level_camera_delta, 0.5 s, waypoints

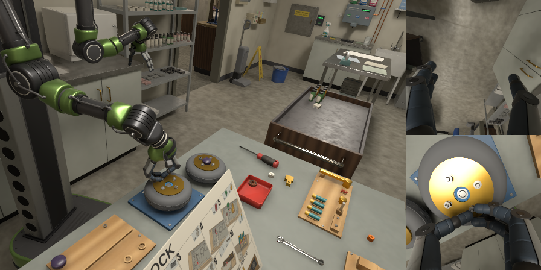R -71 574 672, 0 100 0, -88 0 -47, 0, tips 0 -9 129, 12 10 131, -12 3 128. L -309 454 1500, 7 99 12, -92 1 40, 126, tips 0 75 145, 12 -74 147, -12 -74 147. Base. Camera 648, 6 50 86, 99 -12 0

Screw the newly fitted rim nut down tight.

R500500499500500500518t500491500i500508500m500513502 L501500500 B500500500
